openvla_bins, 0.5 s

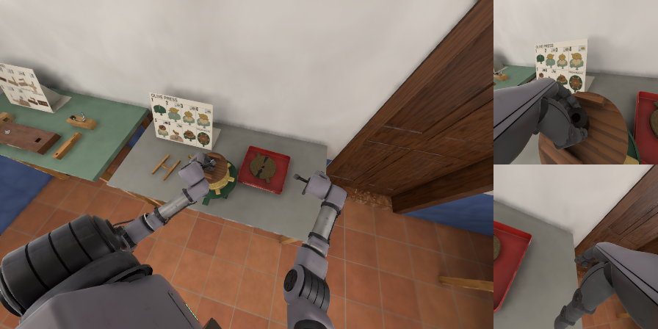R 314 96 816, 0 48 88, 66 -66 36, 96, tips 15 -12 123, 26 105 124, 5 106 125, -16 106 122, -40 102 103. L -186 1 837, 31 28 91, 50 76 -41, 33, tips 15 -22 124, 22 -69 125, 5 -71 126, -12 -43 55, -28 -40 51. Base. Camera 948, 0 -48 -88

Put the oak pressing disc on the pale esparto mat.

128 128 128 128 128 128 255 128 128 128 128 128 128 128 128 128 128 128 128 128 128 128 129 141 152 125 119 125 50 128 128 128 128 128 128 128 128 128 128 128 128 128 128 128 128 128 128
